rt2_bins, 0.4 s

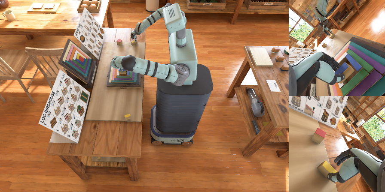R 401 -488 867, 0 0 -100, 58 -82 0, 34, tips 13 16 104, 17 63 106, 4 63 105. L 469 -57 900, 0 0 -100, -1 100 0, 14, tips 13 -25 104, 18 -52 105, 4 -52 105. Base. Camera 256 1052 2048, 2 -60 -80, -100 -3 -1

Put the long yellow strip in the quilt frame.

0 128 128 112 128 128 130 180 128 132 128 128 123 128 128 123 128 124 127 118 125 113 126 254 128 128 128 128 128 128 128 128 128 128 128 128
